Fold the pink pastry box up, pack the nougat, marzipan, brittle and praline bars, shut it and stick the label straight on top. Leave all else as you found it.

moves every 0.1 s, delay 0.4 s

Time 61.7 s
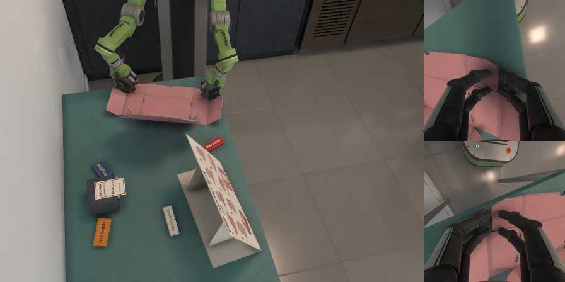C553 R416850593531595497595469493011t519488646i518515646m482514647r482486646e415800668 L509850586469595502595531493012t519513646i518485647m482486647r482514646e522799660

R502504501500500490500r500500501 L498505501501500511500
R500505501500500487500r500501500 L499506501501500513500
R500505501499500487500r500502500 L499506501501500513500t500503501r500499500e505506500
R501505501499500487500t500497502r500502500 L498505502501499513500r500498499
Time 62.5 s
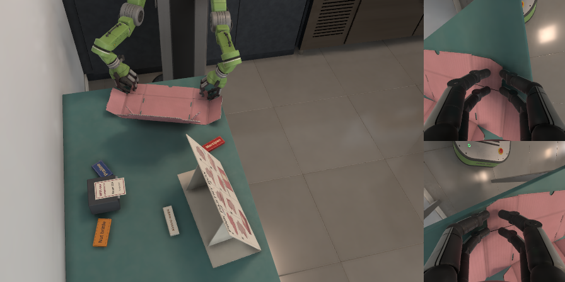C553 R417849593543590496590457494014t518485647i518515646m482514647r482483647e414800668 L508849586457590503590543493014t518515647i518485647m482486647r482517647e523800660

R504498501500500493500r500505498 L496498502501500507500r500495500
R505495501500500499500t500499500r500507498 L495495502500500501500
R506493501499500504500t500501500r500509498 L493494502499500496500r500492499
R506495501499500504500t500502499r500511497 L494495502t500498500r500489498
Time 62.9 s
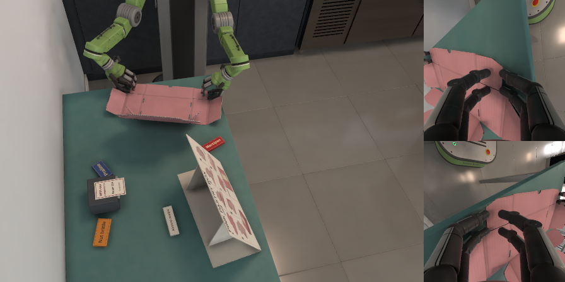C553 R416849593557582496582443494014t518484648i518515646m482514647r482482648e411799666 L509849586443582504582557494014t518515647i518485647m482486647r482517647e525800658

R504498502t500503499r500513496 L496497502500501500500t500497499r500487496
Rr500514496 Lt499495499r500485496
Rt501504498r500515495 Lt499495498r500484495
Rt501505498r500516495 Lt499495498r500483495
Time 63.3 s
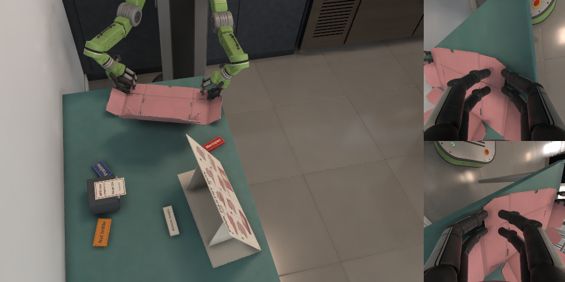C553 R417847593555583496583444494017t518482648i518515646m482514647r482479648e411798666 L507847586444583503583556494018t519519648i518485647m482486647r482522649e525799659

Rr500517495 Lt500495498r500483494
R505499501500499499500i500499499m500498499r500511496 L495500501500500500500t500495498r500482494
R508496501500499506500t500506498i500493498m500493498r500512496 L492496501500500494500t500495498r500482493
R512493500500499513500t499507497i500492497m500491497 L488492501499501487500r500481493
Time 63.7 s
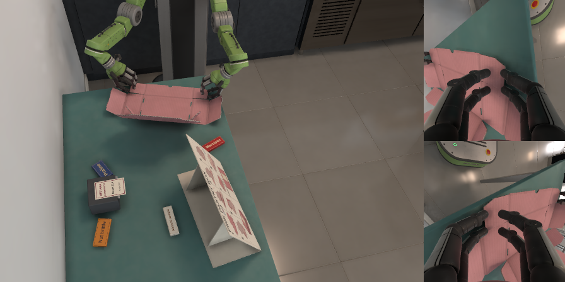C553 R417846593554584496584445493016t518483647i518515646m482514647r482480648e412798667 L508846586445583504583555494016t518517648i518485647m482486647r482520649e525799659

R516490500501500518500 L485490502499501482500r500481493
R518489500501500522500m500497499 L482490502499501478500t500496499r500481493
R520491500501499523500t500507498i500499500 L480491502499501477500r500480492
R521493500501499523500 L479492502499501477500r500479492
